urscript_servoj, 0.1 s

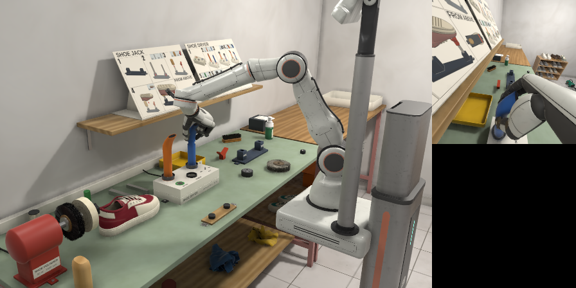R joints -24 22 93 -76 88 123, 690 63 220, 46 -10 -88, -14 -99 4, 26, tips 21 44 176, 34 92 178, 9 91 177, -14 61 79, -31 60 72. Torso joints 465. Base. Camera -444 1327 762, 59 -74 -32, -79 -62 0
servoj([-0.4109, 0.3793, 1.6182, -1.3212, 1.5425, 2.1513])
rq_move(205)
set_thumb([0.021, 0.044, 0.176])
set_index([0.034, 0.092, 0.178])
set_middle([0.009, 0.091, 0.177])
set_ring([-0.014, 0.061, 0.079])
set_little([-0.031, 0.060, 0.072])
set_torso([0.465])
set_base([0.000, 0.000, 0.0000])

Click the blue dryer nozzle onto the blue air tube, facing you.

servoj([-0.4116, 0.3805, 1.6195, -1.3224, 1.5401, 2.1561])
rq_move(233)
set_thumb([0.028, 0.094, 0.153])
set_index([0.030, 0.065, 0.167])
set_middle([0.008, 0.066, 0.165])
set_little([-0.030, 0.059, 0.073])
set_base([0.000, 0.000, -0.0001])
